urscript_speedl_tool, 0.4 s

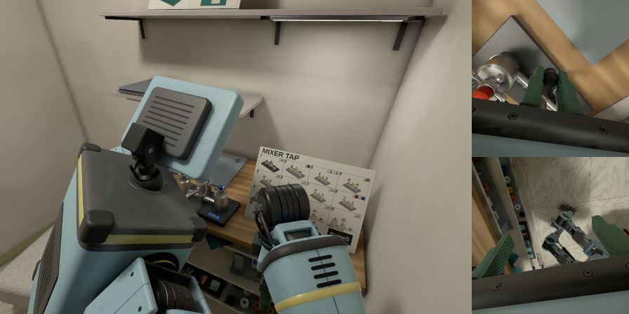R 83 469 284, 0 100 0, -33 0 -94, 110. L -148 562 852, 1 100 1, 99 -1 14, 19. Base. Camera 687, 1 51 86, 100 -1 0

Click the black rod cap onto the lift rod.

speedl(in_tool([0.000, 0.000, 0.000, 0.00, 0.00, 0.00]), a=5) # right
rq_move(0) # right
speedl(in_tool([-0.096, 0.034, -0.123, 0.00, 0.00, 0.00]), a=5) # left
rq_move(236) # left
set_base([0.000, 0.000, 0.000])
